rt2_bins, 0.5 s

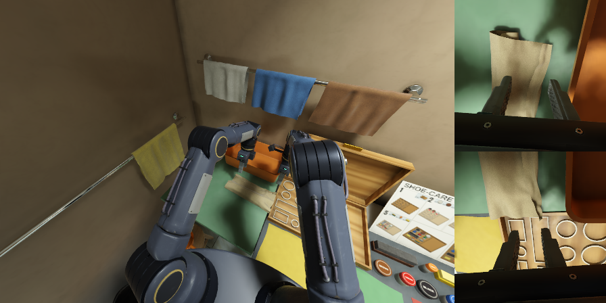R 522 -117 123, -23 7 -97, 94 -25 -24, 28. L 564 72 103, -24 6 -97, 94 -25 -25, 48. Base. Head 15 45. Camera 53 21 737, 68 18 -71, 26 -97 0

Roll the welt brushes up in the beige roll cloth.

0 118 115 153 121 100 128 183 83 104 121 121 100 127 93 128 128 128 128 128
